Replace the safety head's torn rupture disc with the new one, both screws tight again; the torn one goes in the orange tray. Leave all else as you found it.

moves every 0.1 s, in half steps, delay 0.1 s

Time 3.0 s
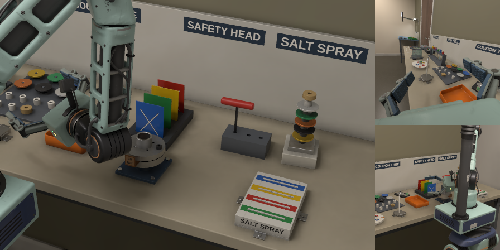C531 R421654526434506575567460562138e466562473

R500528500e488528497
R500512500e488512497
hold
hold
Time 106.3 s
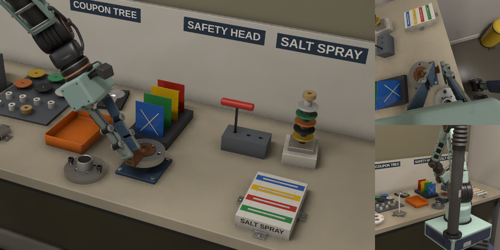C531 R472672506554582480464500407022e398550473

R500516500
R500510500
hold
hold
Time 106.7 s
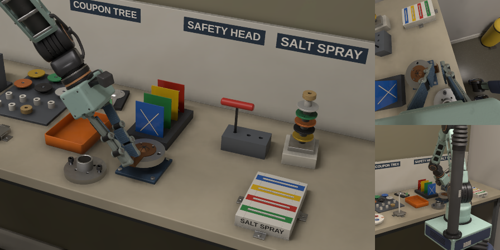C531 R472676506554582480465500406022e400551476

hold
R500500500500502500479
hold
hold
hold
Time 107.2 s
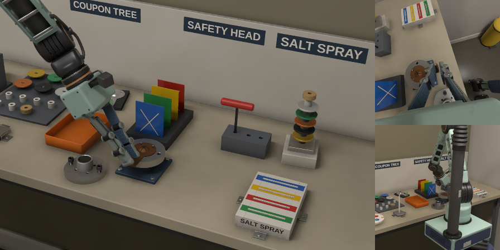C531 R472676506554582479464500407003e400551476

hold
hold
hold
hold
R500496500
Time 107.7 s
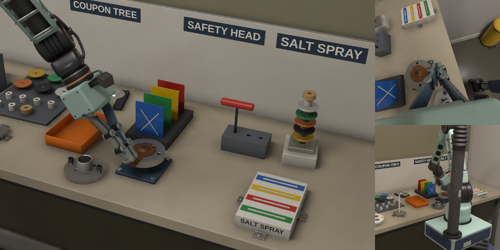C531 R472676506554582479464500407001e400551476

R500490500
R500484500
R500482500
R500484500
